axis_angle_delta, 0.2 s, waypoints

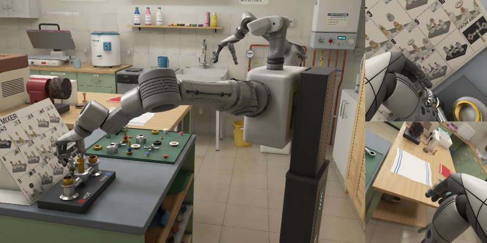R 445 -400 1238, 0 0 -100, 100 0 0, 104, tips 9 -10 133, 25 112 135, 7 113 135, -11 113 131. L 601 543 949, 3 -2 -100, -97 -25 -2, 37, tips 14 -24 134, 25 -77 135, 6 -78 135, -11 -43 71. Base. Camera -352 1361 1464, 49 -82 -28, -86 -52 2

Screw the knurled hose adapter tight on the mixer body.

right position: 0.0 0.0 0.0; rotation: 0.30 -0.95 0.09 0.1
left position: 0.2 0.0 0.1; rotation: 0.01 -0.02 1.00 25.0; gripper: 3.7; thumb: 0.0 0.0 0.0; middle: 0.0 0.0 0.0; ring: 0.0 0.0 -0.1
